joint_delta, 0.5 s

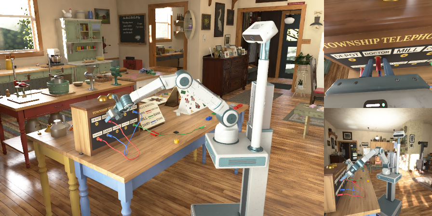R joints -12 45 -9 73 130 -36 81, 807 -43 209, 58 -49 -65, -64 -77 0, 28. Torso joints 486. Base. Camera 511 1580 746, -2 -96 -27, -100 3 -1

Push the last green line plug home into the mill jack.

R448404485599485457549500
